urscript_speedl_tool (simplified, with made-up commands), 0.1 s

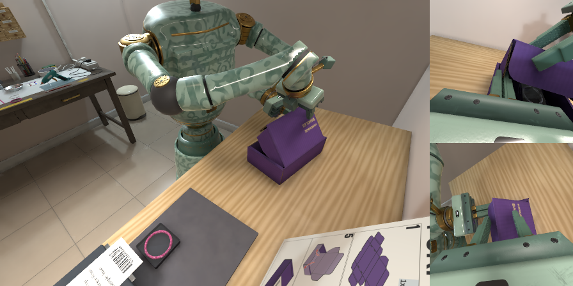R 242 319 526, 38 82 43, 61 13 -78, 47. L 265 379 565, 62 26 -74, -75 -6 -66, 2. Base. Camera 475, -4 63 77, 100 7 0

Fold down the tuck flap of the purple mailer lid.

right: speedl(in_tool([0.000, 0.000, 0.000, 0.00, 0.00, 0.00]), a=5)
right: rq_move(146)
left: speedl(in_tool([0.000, 0.000, 0.000, 0.00, 0.00, 0.00]), a=5)
left: rq_move(254)
set_base([0.000, 0.000, 0.00])
